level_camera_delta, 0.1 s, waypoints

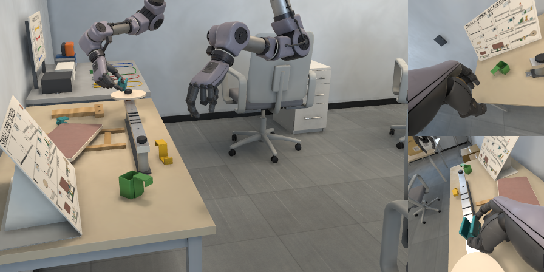R -336 397 1700, 70 71 11, -20 34 -92, 20, tips 14 21 124, 22 69 125, 5 44 63, -12 42 56, -28 40 52. L -5 344 1169, 0 100 0, 72 0 69, 47, tips 15 -16 125, 23 -77 126, 5 -78 126, -11 -40 66, -27 -38 59. Base. Camera 1336, 0 34 94, 100 1 0

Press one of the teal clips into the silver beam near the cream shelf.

R528521480475470476484t507535487i497467486m500500500r500501499l500501499 L499500500500500501499t500500500i500500500m500499500r500500500l500500500 B500500500
